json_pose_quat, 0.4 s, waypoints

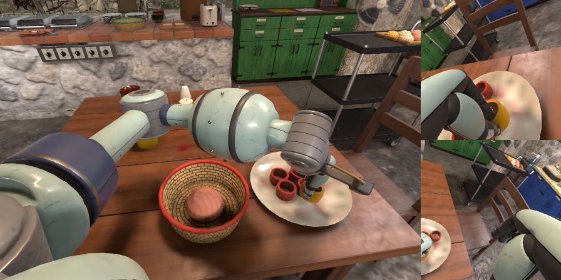R 411 -66 1158, 0 0 -100, 100 0 0, 96, tips 15 -12 123, 21 106 124, 4 106 125, -13 107 122. L 484 64 836, 1 -1 -100, -100 9 -1, 0, tips 15 -40 125, 17 -54 126, 6 -44 69, -10 -40 61. Camera 116 52 1208, 63 49 -61, 60 -80 -1
{"right": {"position": [0.411, -0.066, 1.158], "rotation": [0.001, 0.707, 0.707, -0.001], "gripper": 0.096, "thumb": [0.015, -0.012, 0.123], "index": [0.021, 0.106, 0.124], "middle": [0.004, 0.106, 0.125], "ring": [-0.013, 0.107, 0.122]}, "left": {"position": [0.484, 0.064, 0.836], "rotation": [0.000, 0.676, -0.737, 0.006], "gripper": 0.000, "thumb": [0.015, -0.040, 0.125], "index": [0.017, -0.054, 0.126], "middle": [0.006, -0.044, 0.069], "ring": [-0.010, -0.040, 0.061]}}

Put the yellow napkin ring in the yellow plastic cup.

{"left": {"position": [0.475, 0.133, 0.902], "rotation": [0.014, 0.716, -0.698, -0.002], "thumb": [0.016, -0.050, 0.121], "index": [0.018, -0.041, 0.122], "middle": [0.006, -0.044, 0.066], "ring": [-0.010, -0.041, 0.058]}}
